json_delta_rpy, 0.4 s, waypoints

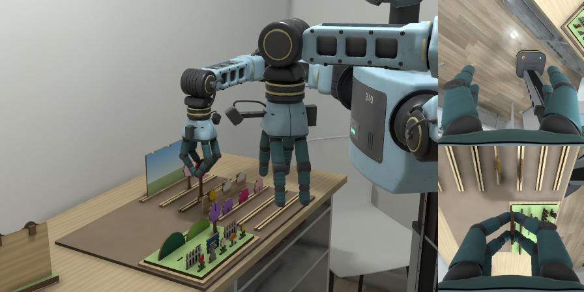R 447 -254 166, 0 -1 -100, -79 62 0, 0, tips 18 -5 129, 19 9 130, -19 8 131, -19 -6 130. L 363 305 335, 0 0 -100, 0 -100 0, 112, tips 19 66 131, 19 -66 131, -19 -66 131, -19 66 131. Base. Camera 569 1188 676, -11 -95 -30, -99 12 -1

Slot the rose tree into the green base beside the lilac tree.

{"right": {"position": {"x": 14.0, "y": 114.6, "z": -18.8}, "rotation": {"roll": 0.5, "pitch": -0.1, "yaw": 0.0}, "thumb": {"thumb_x": 0.0, "thumb_y": 23.1, "thumb_z": -15.0}, "index": {"index_x": 0.0, "index_y": -35.1, "index_z": -26.6}, "middle": {"middle_x": 0.0, "middle_y": -37.9, "middle_z": -29.6}, "ring": {"ring_x": 0.0, "ring_y": 35.7, "ring_z": -28.5}}, "left": {"position": {"x": -0.1, "y": 0.2, "z": -0.1}, "rotation": {"roll": -0.1, "pitch": -0.1, "yaw": 0.0}}, "base": {"forward": 0.0, "left": 0.1, "turn_left": 0.0}}
